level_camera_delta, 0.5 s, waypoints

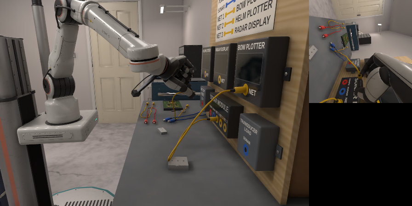R 150 142 759, 76 62 20, -2 -29 96, 1, tips 25 50 153, 26 81 157, 9 64 89, -15 61 79, -31 60 72. Base. Camera 1175, 0 23 97, 100 1 0

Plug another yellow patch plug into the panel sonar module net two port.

R508537393508509497499t502515493i504482489m500501500r500500500l501500500 B500500500
